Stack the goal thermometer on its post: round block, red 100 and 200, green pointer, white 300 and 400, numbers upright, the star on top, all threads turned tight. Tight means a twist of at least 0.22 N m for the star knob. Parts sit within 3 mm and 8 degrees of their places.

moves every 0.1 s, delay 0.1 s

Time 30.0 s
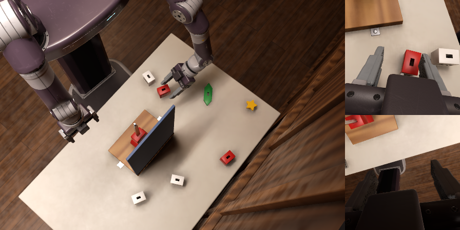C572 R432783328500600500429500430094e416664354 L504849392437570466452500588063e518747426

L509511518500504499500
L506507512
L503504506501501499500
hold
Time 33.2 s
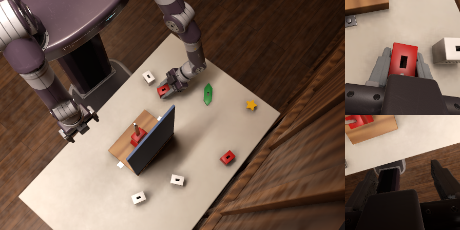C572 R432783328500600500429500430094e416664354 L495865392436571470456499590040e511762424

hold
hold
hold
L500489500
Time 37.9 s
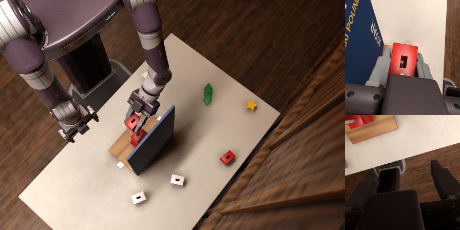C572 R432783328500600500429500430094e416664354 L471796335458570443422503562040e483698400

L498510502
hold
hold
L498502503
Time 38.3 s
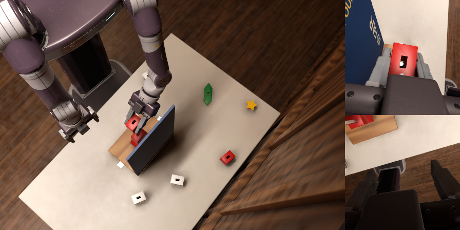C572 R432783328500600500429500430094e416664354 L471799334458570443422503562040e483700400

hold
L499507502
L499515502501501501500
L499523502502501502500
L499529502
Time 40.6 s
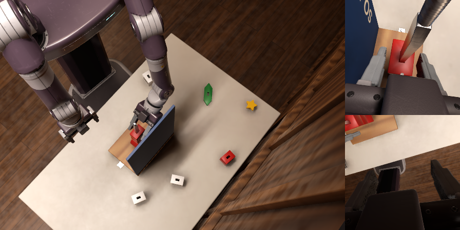C572 R432783328500600500429500430094e416664354 L474828338456571444422500562055e489723398

Re500499502 L529477534502493499500e515469525
L533489537502491498503
L534506539503491498500
L534519538503491499500
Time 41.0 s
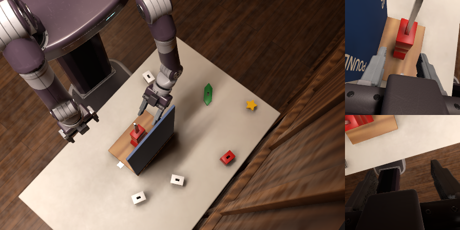C572 R432783328500600500429500430094e416664354 L486820352464573441415501553058e495715408

L534526537503491499500
L535527535503491499500
L536527535503491499500
L538525534503491498500
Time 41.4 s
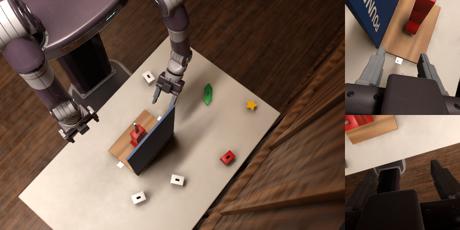C572 R432783328500600500429500430094e416664354 L500830367472575440409499542058e505722417

L540523533503491498500
L541522533503491498500
L542522532503491499500
L543521532503491499500
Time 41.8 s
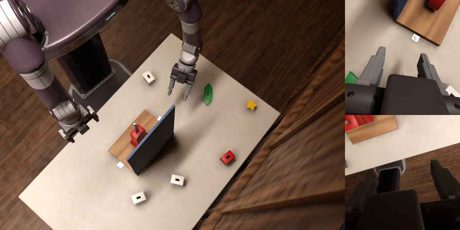C572 R432783328500600500429500430094e416664354 L515838380479577440405500532058e512727424

L544520531503491498500
L543519531503490498503
L542518530503491499500
L540518529503491499500
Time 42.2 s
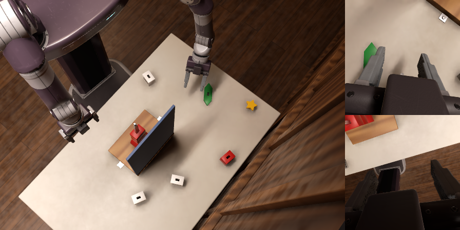C572 R432783328500600500429500430094e416664354 L535847394489580441402500518061e522737438

L534515524502493499500
L525511518502495499500
L516507511502496499500
L510505507
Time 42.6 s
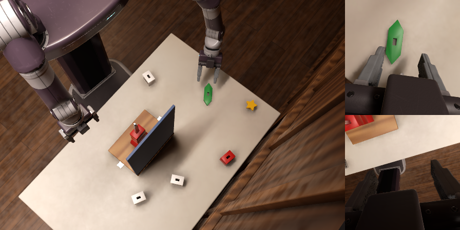C572 R432783328500600500429500430094e416664354 L547852403494581442401500510061e526742444

hold
hold
hold
L500509493
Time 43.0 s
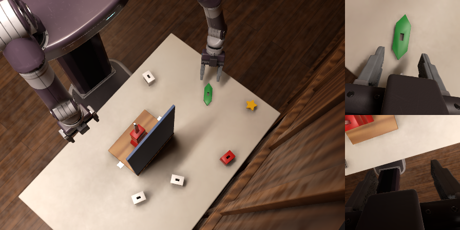C572 R432783328500600500429500430094e416664354 L549852405495582443400500509061e526742444

L500517486
L499523481
L500524479500500500493
L499522482
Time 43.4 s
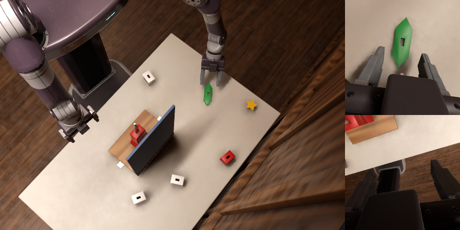C572 R432783328500600500429500430094e416664354 L549859399495582443400500509058e524752440

L499517487500499499496
L499512492
L499508495
L500505497
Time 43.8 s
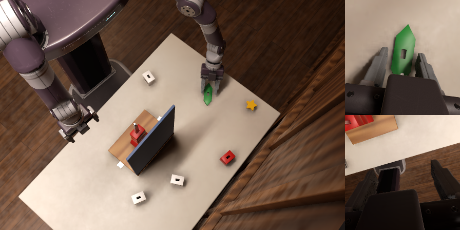C572 R432783328500600500429500430094e416664354 L549866393495582443400500508050e521758437

hold
hold
L499500500500500500493
hold
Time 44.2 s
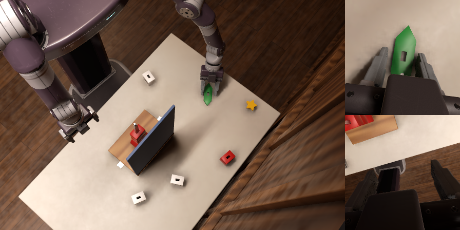C572 R432783328500600500429500430094e416664354 L549866393496582443400500508050e521759437

hold
L500501501500500500493
hold
L499501501500500500493
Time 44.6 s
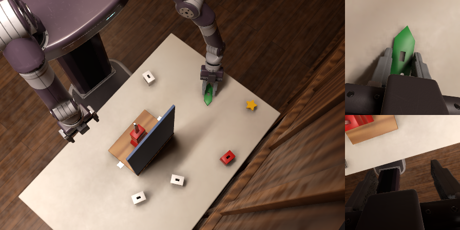C572 R432783328500600500429500430094e416664354 L549866393496582443400500508036e521759437

L499501500
L499501500500500500493
hold
hold
L500489500500501500500
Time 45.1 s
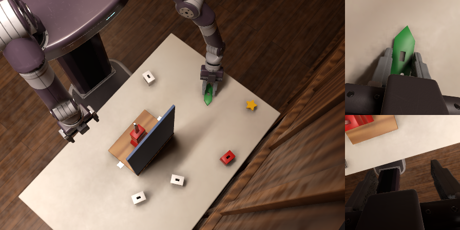C572 R432783328500600500429500430094e416664354 L549866393496582443400500508035e521759437

L499476500500502500500
L496461498500504500500
L489452496500507501500
L481449493500508501500
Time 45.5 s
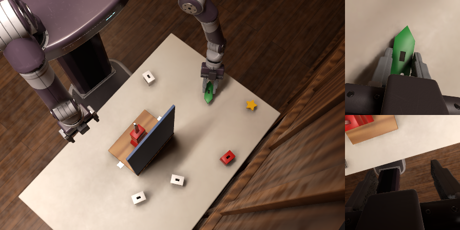C572 R432783328500600500429500430094e416664354 L548855392494582443401501511035e525742435

L474451489499508501500
L466457486499508500500
L461461484500508500500
Re499499502 L457464483500508501500e475462486
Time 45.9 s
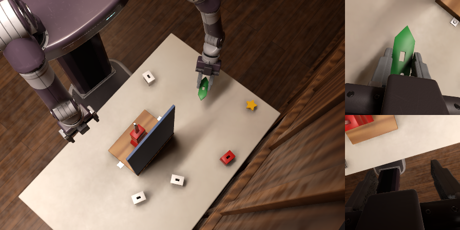C572 R432783328500600500429500430094e416664354 L536835387488582444402501522035e521722429

L456465482500508501500
L456465482499508501500
L456465482499508501500
L457466483500508501500
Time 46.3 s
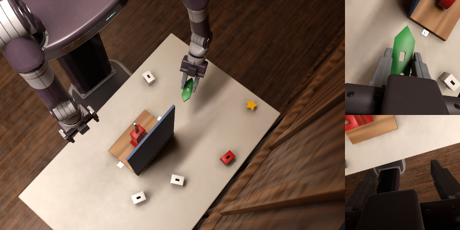C572 R432783328500600500429500430094e416664354 L519821380482582446405501532035e510707423

L457466483500508501500
L456466482499508501500
L456466481499508501500
L457466479500508501500
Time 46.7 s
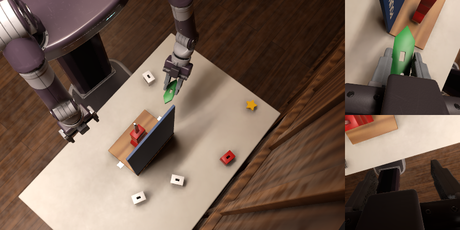C572 R432783328500600500429500430094e416664354 L501806372477582448409500541035e498693418

L458467478500508500500
L459469474500508500500e470476493
L462471470499508501500
L467476462499508501500
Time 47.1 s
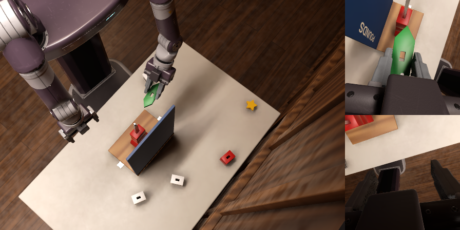C572 R432783328500600500429500430094e415664354 L484793362472583451414500551035e485683414

L473482456500508501500
L481490455500508501500
L488496459499506500500
L493504471499504500500
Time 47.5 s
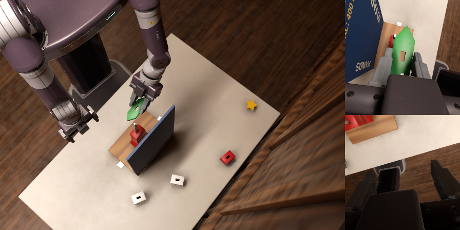C572 R432783328500600500429500430094e415664354 L475787344465582455420499560035e481682404

L496510483
L498511493
L500510498
L500506500
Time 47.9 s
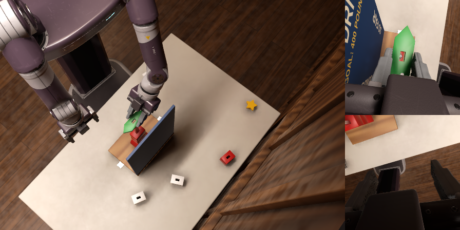C572 R432783328500600500429500430094e415664354 L473790337464582455422500562035e481687400

hold
hold
hold
L499503501498501498500
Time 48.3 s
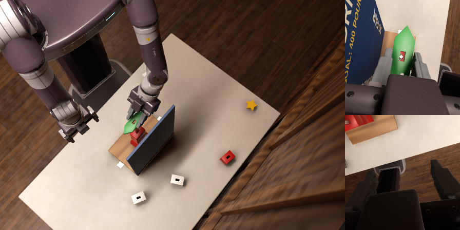C572 R432783328500600500429500430094e415664354 L473791337464582455422500562035e481687400

L499506501497501496500
L499506501497500496500
L500506501498500497500
L500505501499500498500
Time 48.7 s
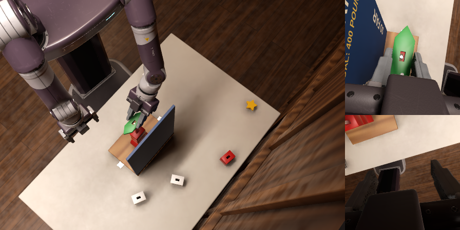C572 R432783328500600500429500430094e415664354 L473793337468582453422506563035e479689400

L500506501
L500506501
L500506501
hold
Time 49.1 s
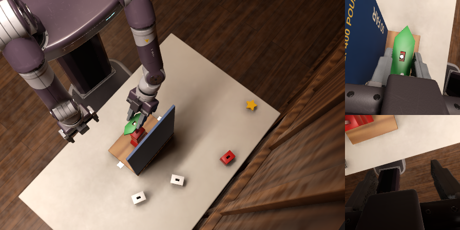C572 R432783328500600500429500430094e415664354 L473795337469582453422507563035e479690400

hold
hold
L499505501
L498510502
L499513502
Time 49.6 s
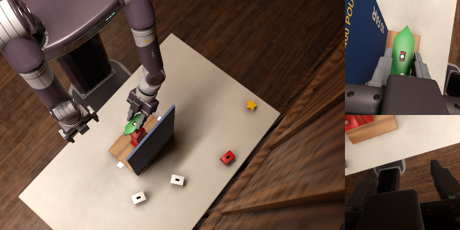C572 R432783328500600500429500430094e415664354 L473796337469582453422507563035e480692399

L499512503
L499508502
hold
hold
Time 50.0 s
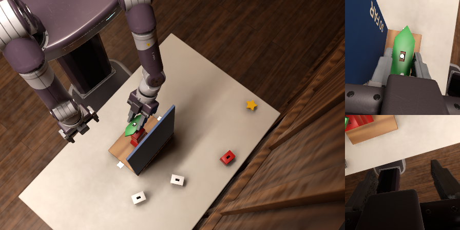C572 R432783328500600500429500430094e415664354 L473800337469582452422507562035e480695399

hold
L499512502502500503500
L500523501504500505500
L500534501504500504500
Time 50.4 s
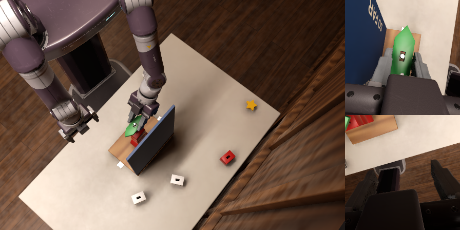C572 R432783328500600500429500430094e415664354 L473804337466582455422502563035e482698397

L500539501
L500536501
L500530502
L500521501
